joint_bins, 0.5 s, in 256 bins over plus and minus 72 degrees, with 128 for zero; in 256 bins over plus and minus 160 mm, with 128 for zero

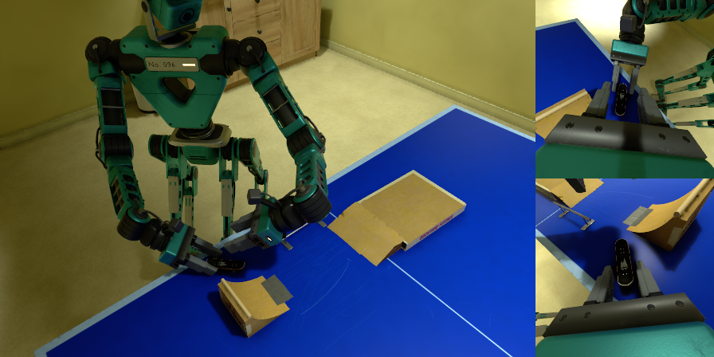R joints 51 -14 -35 41 -111 64 -69, 536 185 782, 0 82 -57, 100 0 0, 41. L joints 49 34 -17 62 -87 102 -78, 540 251 888, 0 -82 -57, -100 0 0, 48. Torso joints 122. Camera 1070 435 1540, -74 -14 -66, -14 99 -5

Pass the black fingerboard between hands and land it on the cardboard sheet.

128 128 128 128 128 128 128 63 128 128 128 128 128 128 128 131 128
